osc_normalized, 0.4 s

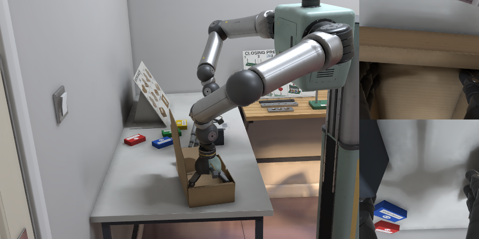R 443 -269 857, 35 -2 -94, 7 100 0, 126, tips 0 -75 145, 23 74 146, 0 74 146, -23 81 143. L 449 130 819, 0 -3 -100, 100 4 -1, 122, tips 0 71 145, 23 -69 146, 0 -69 147, -23 -69 147. Base. Camera 657 1471 1598, -8 -94 -34, -99 11 -6

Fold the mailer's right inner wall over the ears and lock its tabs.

[-0.003, 0.004, 0.007, 0.002, 0.005, -0.019, -1.00, 0.000, 0.000, 0.000, 0.000, 0.000, 0.000, 0.000, 0.000, 0.000, 0.000, -0.031, 0.019, 0.000, 0.000, 0.000, 0.000, 0.000, 0.000, -0.99, 0.000, 0.000, 0.000, 0.000, 0.000, 0.000, 0.000, 0.000, 0.000, 0.000, 0.000, 0.000, 0.000, 0.000, 0.000]
